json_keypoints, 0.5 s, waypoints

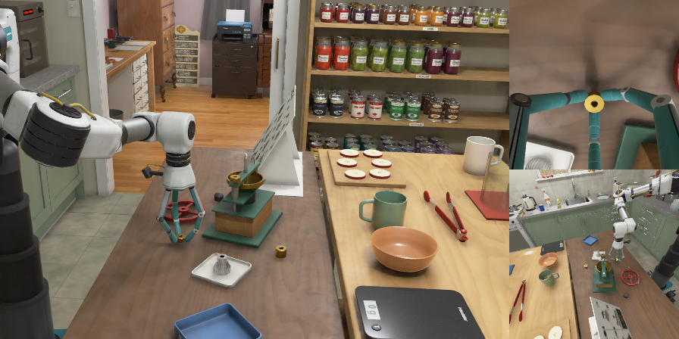R 486 -162 27, 0 0 -100, 71 71 0, 21, tips 0 -16 198, 14 8 198, -15 9 199. Base. Camera 564 -1395 700, 8 93 -37, 100 -8 3
{"arm": {"points": [486.1, -161.8, 146.5, 471.2, -176.2, 26.5, 500.2, -147.3, 26.5], "thumb": [0.0, -16.4, 197.8], "index": [14.0, 8.0, 198.4], "middle": [-15.5, 9.3, 199.0]}, "base": [0.0, 0.0, 0.000]}

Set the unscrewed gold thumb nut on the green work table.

{"arm": {"points": [486.0, -161.8, 136.5, 470.3, -177.1, 16.5, 501.1, -146.4, 16.5], "thumb": [0.0, -17.6, 198.0], "index": [15.4, 9.1, 198.5], "middle": [-16.9, 10.5, 199.2]}, "base": [0.0, -0.6, 0.000]}
